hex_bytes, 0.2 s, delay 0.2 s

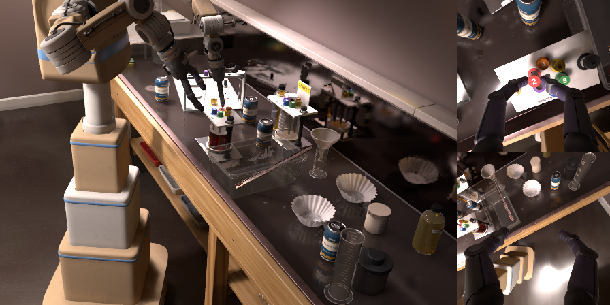R -37 573 1286, 55 82 15, 0 18 -98, 84, tips 0 -51 146, 0 50 146. L 31 841 1866, 21 98 1, 6 0 -100, 16, tips 0 17 146, 0 -15 146. Base. Camera 1059, 3 50 86, 100 -7 0

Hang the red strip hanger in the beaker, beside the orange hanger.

80080080080080080054A8008008008008008007F98007FC800800800FD9800800800800800800800800800
